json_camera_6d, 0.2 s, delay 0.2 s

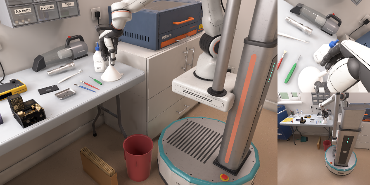R -158 -176 1165, 2 87 50, -53 -41 74, 53, tips 21 30 177, 30 104 178, 6 103 178, -18 105 173, -39 108 155. Camera 1279, -2 -86 -50
{"arm": {"position": [-0.158, -0.176, 1.165], "rotation": [-0.845, 0.284, -0.452, -0.534, -0.413, 0.738], "gripper": 0.053, "thumb": [0.021, 0.030, 0.177], "index": [0.030, 0.104, 0.178], "middle": [0.006, 0.103, 0.178], "ring": [-0.018, 0.105, 0.173], "little": [-0.039, 0.108, 0.155]}}

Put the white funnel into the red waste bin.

{"arm": {"position": [-0.158, -0.176, 1.165], "rotation": [-0.846, 0.284, -0.452, -0.533, -0.413, 0.738], "gripper": 0.038, "thumb": [0.021, 0.038, 0.177], "index": [0.030, 0.097, 0.178], "middle": [0.006, 0.095, 0.178], "ring": [-0.018, 0.096, 0.173], "little": [-0.039, 0.099, 0.155]}}
